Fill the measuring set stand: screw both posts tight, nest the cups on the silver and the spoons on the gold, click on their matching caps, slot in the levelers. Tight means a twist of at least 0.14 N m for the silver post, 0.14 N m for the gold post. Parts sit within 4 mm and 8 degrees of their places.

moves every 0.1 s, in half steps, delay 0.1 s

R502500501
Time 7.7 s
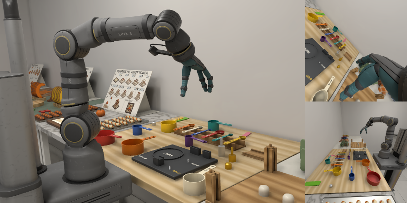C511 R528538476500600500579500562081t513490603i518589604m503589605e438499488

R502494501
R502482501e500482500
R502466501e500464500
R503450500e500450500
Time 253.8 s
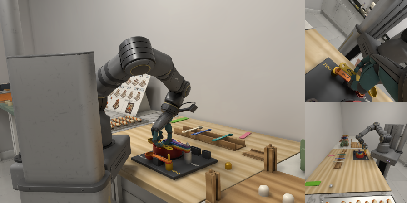C511 R500591506503600498420501441005t515525591i516548592m506538553e488510463

hold
hold
hold
R500504503493502492500
R499506504490502487500
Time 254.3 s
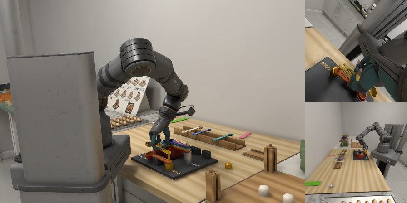C511 R500593506503600497420501440005t515525591i516548592m506538553e488510463

R499506504490502487500
R500504503495502494500
hold
hold
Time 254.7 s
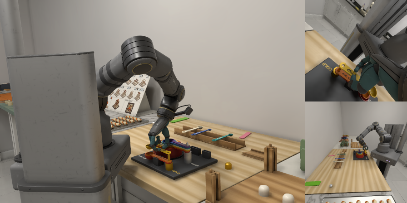C511 R500594506509599492419503441005t515525591i516548592m506538553e489509465

hold
R499502502
R499506502
R499510502
R500510503
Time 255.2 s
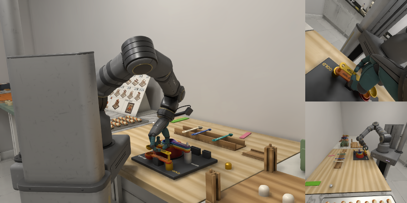C511 R500595506509599492419503441005t515525591i516548592m506538553e489510465

R500508503
hold
hold
hold
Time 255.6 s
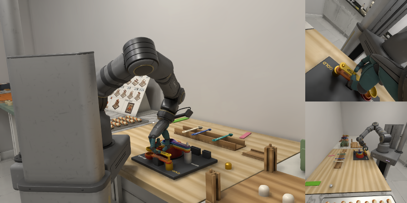C511 R500596506509599492419503441005t515525591i516548592m506538553e490510466

R499504502
R499508502
R499514502
R502514501
R502516501
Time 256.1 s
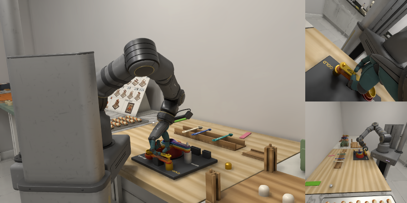C511 R500598506509599492419503441005t515525591i516548592m506538553e491511466

R500514503
R499512502
R499508502t500505498i500497499
Rt500502499i500499499
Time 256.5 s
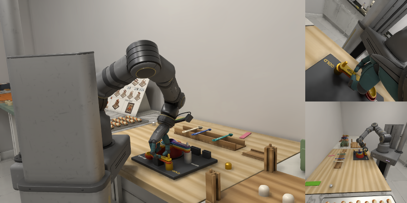C511 R500600506509599492419503441005t515525591i516548592m506538553e492512466

Rt500499500i500501500
Rt500498500
Rt500497500i500502500
Rt500494500i499508500m500499503
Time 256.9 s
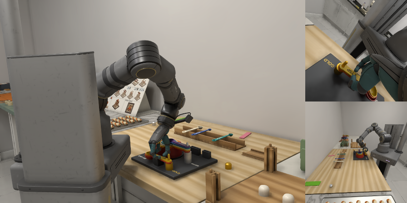C511 R500601506509599492419503441007t515524591i516549592m506538553e492512466

R502500501i499509500m500500505
Rt500499500m500500505
Rm500500505
Rm500499504
